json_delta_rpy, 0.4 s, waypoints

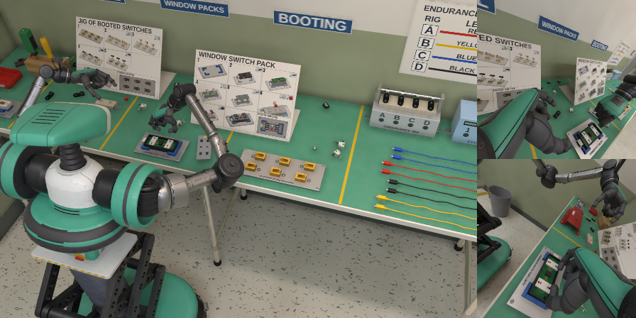R 483 -76 97, -10 -3 -99, -1 100 -3, 18, tips 17 24 106, 17 70 108, 6 44 74, -10 40 66, -21 39 60. L 541 178 205, -21 -79 -57, -97 25 1, 48, tips 15 -4 124, 15 -90 125, 6 -43 74, -10 -40 66, -22 -39 60. Base. Camera -594 -790 1338, 62 24 -75, 31 -95 -6

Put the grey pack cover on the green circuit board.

{"right": {"position": {"x": 0.0, "y": -0.1, "z": 2.3}, "rotation": {"roll": 0.0, "pitch": 0.1, "yaw": 0.0}, "grip": 0.29, "thumb": {"thumb_x": 1.5, "thumb_y": -10.9, "thumb_z": 11.6}, "index": {"index_x": -2.0, "index_y": 13.3, "index_z": 12.8}, "middle": {"middle_x": 0.0, "middle_y": 0.1, "middle_z": -0.4}, "ring": {"ring_x": -0.1, "ring_y": 0.0, "ring_z": -0.3}, "little": {"little_x": 0.2, "little_y": 0.0, "little_z": 0.1}}, "left": {"position": {"x": 0.0, "y": 0.0, "z": -0.1}, "thumb": {"thumb_x": 0.0, "thumb_y": 0.3, "thumb_z": 0.0}, "index": {"index_x": 0.0, "index_y": -0.2, "index_z": 0.0}, "middle": {"middle_x": 0.0, "middle_y": 0.1, "middle_z": 0.2}, "ring": {"ring_x": 0.0, "ring_y": 0.0, "ring_z": 0.1}, "little": {"little_x": 0.2, "little_y": -0.5, "little_z": -0.3}}, "base": {"forward": -0.1, "left": 0.2, "turn_left": 0.0}}
